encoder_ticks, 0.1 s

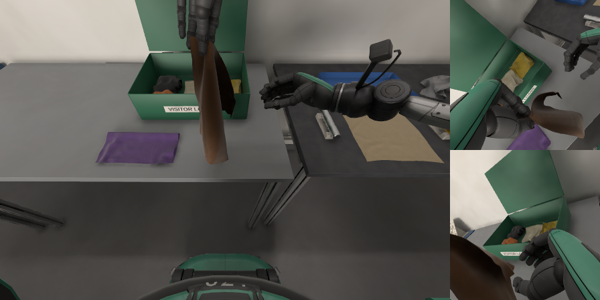R joints 92 77 -98 119 143 -14 12, 486 -103 214, -8 92 -38, 100 9 2, 27, tips 15 26 124, 21 68 125, 4 68 125, -13 69 121, -27 71 109. L joints 125 31 -86 99 95 -92 53, 463 35 342, -22 12 -97, -94 25 24, 0, tips 15 -39 126, 20 -51 126, 5 -48 125, -13 -47 122, -27 -48 109. Torso joints 233. Base. Head 0 46. Camera 139 0 474, 59 0 -81, 0 -100 0
3100,2920,937,3406,3670,1892,2186,27,15,26,124,21,68,125,4,68,125,-13,69,121,-27,71,109,3466,2398,1065,3171,3131,1001,2645,0,15,-39,126,20,-51,126,5,-48,125,-13,-47,122,-27,-48,109,233,0,0,2048,2048,2568

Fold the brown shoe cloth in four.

3152,2925,862,3445,3604,1979,2273,27,15,26,124,21,68,125,4,68,125,-13,68,121,-27,71,109,3475,2385,1055,3165,3123,978,2730,0,17,-59,118,20,-40,122,5,-44,123,-13,-47,122,-27,-48,109,233,0,0,2048,2048,2567
